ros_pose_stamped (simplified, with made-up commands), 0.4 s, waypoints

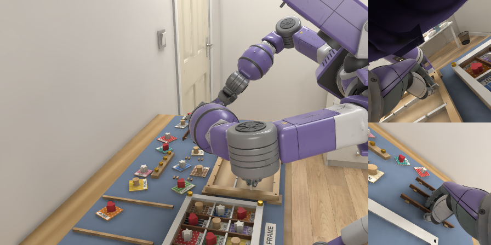R 558 -221 25, -1 1 -100, 100 1 -1, 14, tips 15 32 125, 23 61 125, 7 61 125, -9 40 66. L 353 153 47, -19 2 -98, 98 -1 -19, 0, tips 15 -40 124, 23 -54 125, 7 -54 125, -10 -43 56. Base. Camera 280 935 531, 29 -88 -37, -95 -30 -5
right_pose: {position: {x: 0.5577, y: -0.2215, z: 0.0254}, orientation: {x: -0.704, y: -0.710, z: 0.000, w: 0.004}}
right_gripper: {position: 0.0142}
right_thumb: {thumb_x: 0.0150, thumb_y: 0.0320, thumb_z: 0.1245}
right_index: {index_x: 0.0234, index_y: 0.0611, index_z: 0.1250}
right_middle: {middle_x: 0.0065, middle_y: 0.0613, middle_z: 0.1254}
right_ring: {ring_x: -0.0095, ring_y: 0.0399, ring_z: 0.0665}
left_pose: {position: {x: 0.3530, y: 0.1530, z: 0.0468}, orientation: {x: -0.707, y: -0.701, z: 0.061, w: 0.072}}
left_gripper: {position: 0.0000}
left_thumb: {thumb_x: 0.0146, thumb_y: -0.0402, thumb_z: 0.1235}
left_index: {index_x: 0.0232, index_y: -0.0540, index_z: 0.1251}
left_middle: {middle_x: 0.0067, middle_y: -0.0539, middle_z: 0.1249}
left_ring: {ring_x: -0.0101, ring_y: -0.0431, ring_z: 0.0558}
base: {forward: 0.0000, left: 0.0000, turn_left: 0.000}

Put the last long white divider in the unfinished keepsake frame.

right_pose: {position: {x: 0.5576, y: -0.2215, z: 0.0253}, orientation: {x: -0.707, y: -0.707, z: 0.000, w: 0.000}}
right_gripper: {position: 0.0136}
right_thumb: {thumb_x: 0.0150, thumb_y: 0.0322, thumb_z: 0.1245}
right_index: {index_x: 0.0239, index_y: 0.0612, index_z: 0.1258}
right_middle: {middle_x: 0.0065, middle_y: 0.0611, middle_z: 0.1255}
right_ring: {ring_x: -0.0095, ring_y: 0.0399, ring_z: 0.0663}
left_pose: {position: {x: 0.3509, y: 0.1534, z: 0.0443}, orientation: {x: -0.707, y: -0.701, z: 0.061, w: 0.073}}
left_thumb: {thumb_x: 0.0158, thumb_y: -0.0577, thumb_z: 0.1166}
left_index: {index_x: 0.0216, index_y: -0.0452, index_z: 0.1210}
left_middle: {middle_x: 0.0054, middle_y: -0.0456, middle_z: 0.1206}
